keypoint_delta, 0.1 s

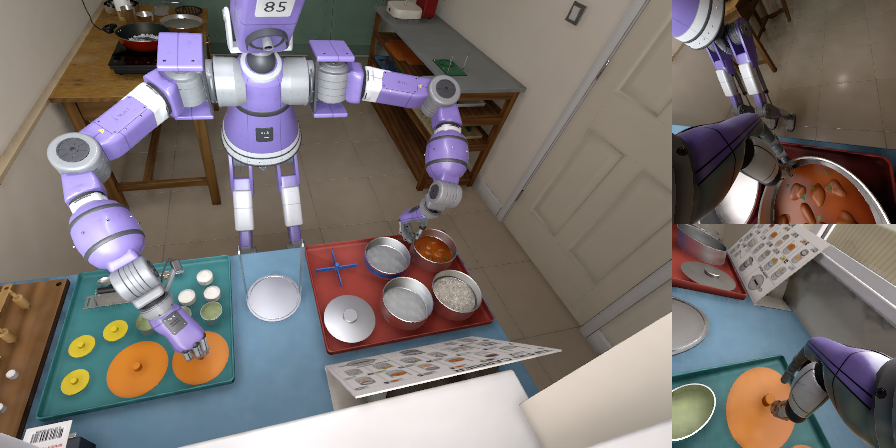R -245 812 339, 0 100 0, 80 0 -60, 17, tips 15 25 124, 15 69 126, 6 44 74, -10 40 66. L 341 824 738, 26 95 -19, 76 -32 -57, 0, tips 15 -41 124, 19 -55 125, 5 -54 125, -12 -50 122. Base. Camera 879, 7 73 68, 99 -10 0

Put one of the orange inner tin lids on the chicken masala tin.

R500500500496500503504500497t500500500i500500500m500500500r500500500 L500487499504498497497502502t504465481i501520490m500511494r500500500 B500500500
